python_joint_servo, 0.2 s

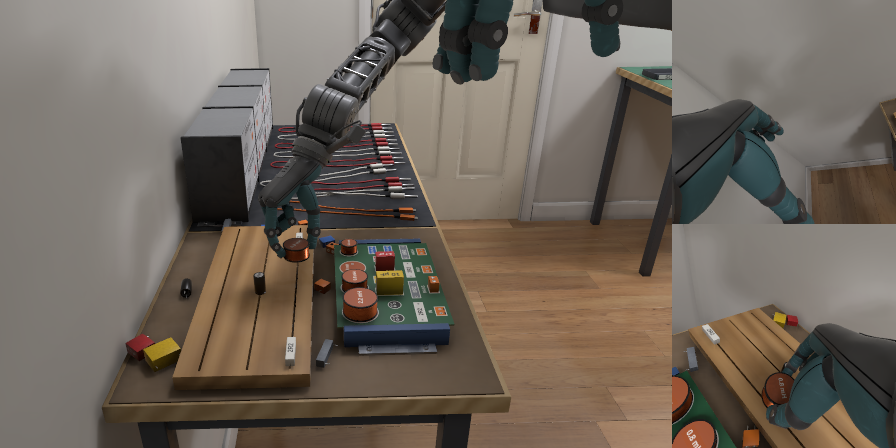R joints 2 54 -38 113 25 -41 54, 436 -216 90, -3 28 -96, 100 4 -1, 23, tips 15 21 124, 15 72 125, 7 45 63, -10 43 56. L joints 49 60 -30 135 58 -100 53, 449 242 459, 0 0 -100, -100 0 0, 96, tips 15 12 123, 21 -106 124, 4 -106 125, -13 -107 122. Torso joints 483. Base. Camera 702 497 514, -38 -81 -45, -90 43 -1
right.servo_j([0.034, 0.946, -0.670, 1.973, 0.432, -0.723, 0.946])
right.gripper.move(0.023)
right.move_thumb(0.015, 0.021, 0.124)
right.move_index(0.015, 0.072, 0.125)
right.move_middle(0.007, 0.045, 0.063)
right.move_ring(-0.010, 0.043, 0.056)
left.servo_j([0.850, 1.048, -0.516, 2.362, 1.020, -1.749, 0.931])
left.gripper.move(0.096)
left.move_thumb(0.015, 0.012, 0.123)
left.move_index(0.021, -0.106, 0.124)
left.move_middle(0.004, -0.106, 0.125)
left.move_ring(-0.013, -0.107, 0.122)
torso.move(0.483)
base.move(0.000, 0.000, 0.000)

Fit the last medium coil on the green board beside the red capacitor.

right.servo_j([0.051, 1.053, -0.741, 2.008, 0.576, -0.616, 0.781])
right.gripper.move(0.007)
right.move_thumb(0.016, 0.035, 0.122)
right.move_index(0.016, 0.058, 0.122)
right.move_ring(-0.010, 0.042, 0.056)
left.servo_j([0.851, 1.047, -0.516, 2.362, 1.019, -1.750, 0.932])
